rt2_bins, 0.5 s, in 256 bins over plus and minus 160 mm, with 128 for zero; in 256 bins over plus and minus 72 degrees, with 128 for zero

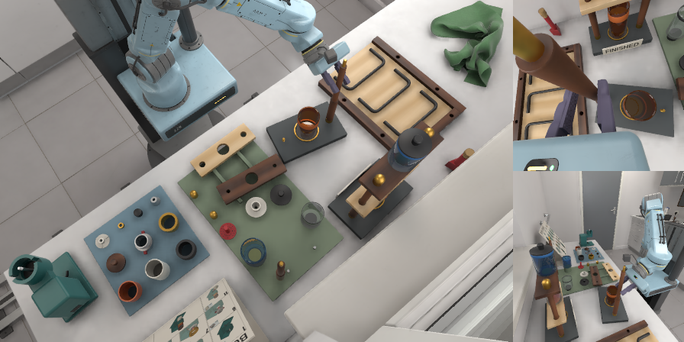R 519 317 213, 84 3 -54, 4 -100 0, 28. Base. Camera 853 -145 1055, -31 18 -93, 61 79 -5

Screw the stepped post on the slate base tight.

0 128 123 128 128 128 128 156 128 128 128
